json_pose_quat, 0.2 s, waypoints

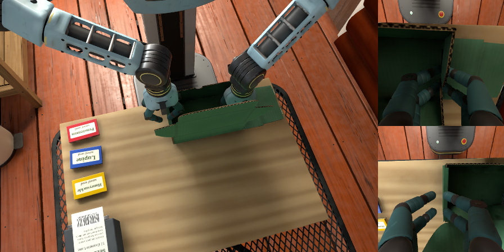R 412 -112 839, 0 2 -100, 2 100 2, 12, tips 19 -17 128, 19 12 127, -19 12 127, -19 -16 129. L 419 104 765, -3 4 -100, -2 100 4, 0, tips 17 9 128, 19 -5 128, -19 -7 127, -19 7 128. Base. Camera 773 -133 1560, -39 10 -92, 24 97 0
{"right": {"position": [0.412, -0.112, 0.839], "rotation": [0.000, -0.008, -1.000, -0.012], "gripper": 0.012, "thumb": [0.019, -0.017, 0.128], "index": [0.019, 0.012, 0.127], "middle": [-0.019, 0.012, 0.127], "ring": [-0.019, -0.016, 0.129]}, "left": {"position": [0.419, 0.104, 0.765], "rotation": [0.016, 0.008, -1.000, -0.020], "gripper": 0.000, "thumb": [0.017, 0.009, 0.128], "index": [0.019, -0.005, 0.128], "middle": [-0.019, -0.007, 0.127], "ring": [-0.019, 0.007, 0.128]}, "base": [0.000, 0.000, 0.000]}

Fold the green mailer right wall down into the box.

{"right": {"position": [0.413, -0.123, 0.829], "rotation": [0.002, -0.008, -1.000, -0.025], "gripper": 0.024, "thumb": [0.019, -0.022, 0.130], "index": [0.019, 0.021, 0.130], "middle": [-0.019, 0.021, 0.130], "ring": [-0.019, -0.021, 0.131]}, "left": {"position": [0.419, 0.104, 0.761], "rotation": [0.022, 0.008, -0.999, -0.021], "thumb": [0.017, 0.002, 0.124], "index": [0.019, 0.003, 0.124], "middle": [-0.019, 0.005, 0.122], "ring": [-0.019, -0.006, 0.122]}}
